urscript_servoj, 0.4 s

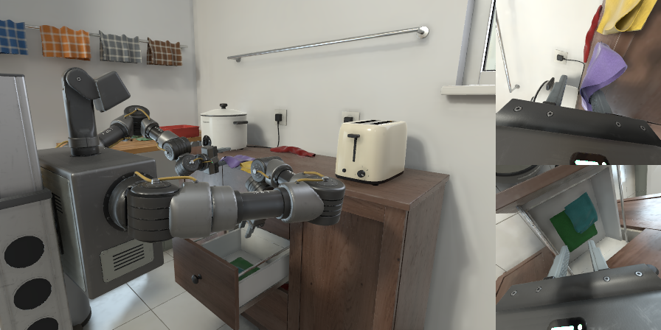R joints 85 35 -82 113 -69 -4 4, 512 -104 611, 15 44 -89, 26 85 46, 36. L joints 113 24 -120 119 -32 -83 60, 663 125 836, 99 -9 7, 7 -1 -100, 42. Torso joints 376. Base. Camera -224 -755 1080, 74 64 -23, 65 -76 -1
servoj([1.4850, 0.6075, -1.4233, 1.9764, -1.2069, -0.0762, 0.0704]) # right
rq_move(170) # right
servoj([1.9793, 0.4168, -2.0937, 2.0738, -0.5591, -1.4566, 1.0471]) # left
rq_move(157) # left
set_torso([0.376])
set_base([0.000, 0.000, 0.0000])

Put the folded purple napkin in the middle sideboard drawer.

servoj([1.4851, 0.6066, -1.4236, 1.9753, -1.2072, -0.0759, 0.0702]) # right
servoj([1.9974, 0.4127, -2.0932, 2.0453, -0.5633, -1.4020, 1.0480]) # left
set_base([0.000, 0.000, 0.0004])
